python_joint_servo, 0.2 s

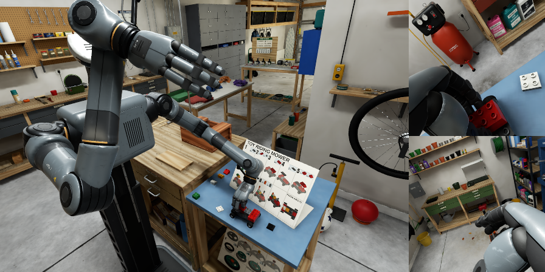R joints 78 17 -12 114 32 -114 101, 537 13 1608, 33 75 -57, 91 -41 -1, 96, tips 17 -13 122, 29 106 123, 6 107 125, -18 107 121. L joints 1 49 -14 87 86 -76 -89, 410 359 877, -3 0 -100, -3 100 0, 25, tips 17 -24 123, 25 -66 125, 6 -66 124, -14 -43 56. Torso joints 853. Base. Camera 832 -306 1687, -61 65 -46, 75 66 -7
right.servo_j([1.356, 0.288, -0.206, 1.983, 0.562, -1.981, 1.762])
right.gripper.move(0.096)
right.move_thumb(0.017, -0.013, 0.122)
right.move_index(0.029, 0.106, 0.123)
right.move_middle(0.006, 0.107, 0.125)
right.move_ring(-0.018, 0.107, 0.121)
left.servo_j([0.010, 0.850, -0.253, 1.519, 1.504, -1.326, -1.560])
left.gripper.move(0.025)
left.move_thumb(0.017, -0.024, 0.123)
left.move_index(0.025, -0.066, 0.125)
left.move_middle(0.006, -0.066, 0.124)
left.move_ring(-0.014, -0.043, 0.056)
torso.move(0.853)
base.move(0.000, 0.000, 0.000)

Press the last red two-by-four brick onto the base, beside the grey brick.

right.servo_j([1.357, 0.288, -0.210, 1.975, 0.561, -1.975, 1.761])
right.move_index(0.029, 0.106, 0.124)
left.servo_j([0.024, 0.835, -0.265, 1.481, 1.500, -1.322, -1.581])
left.gripper.move(0.010)
left.move_thumb(0.022, -0.065, 0.106)
left.move_index(0.023, -0.044, 0.117)
left.move_middle(0.006, -0.047, 0.116)
left.move_ring(-0.013, -0.043, 0.057)
